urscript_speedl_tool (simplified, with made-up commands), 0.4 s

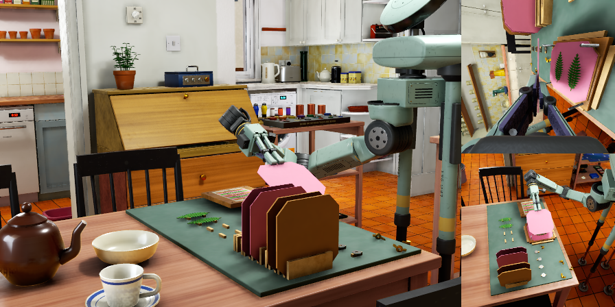R 119 287 1554, 47 42 -78, -23 91 36, 1. Base. Camera 1199, 0 16 99, 100 2 0

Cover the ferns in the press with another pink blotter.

speedl(in_tool([-0.002, 0.069, 0.035, 0.00, 0.00, 0.00]), a=5)
rq_move(255)
set_base([0.000, 0.000, 0.000])
